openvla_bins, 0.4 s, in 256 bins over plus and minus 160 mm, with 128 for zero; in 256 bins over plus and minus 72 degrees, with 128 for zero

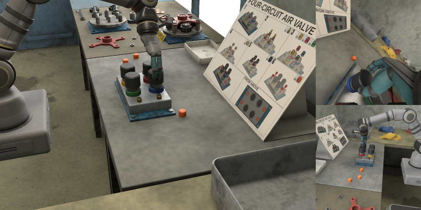R -7 -99 1119, 3 87 50, 14 49 -86, 39, tips 10 12 104, 20 64 105, 5 64 105. Base. Camera 562, -2 -87 -49

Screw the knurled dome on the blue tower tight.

128 128 129 129 170 152 78 129 128 129 128 128 128 127 127 128 128 128 128
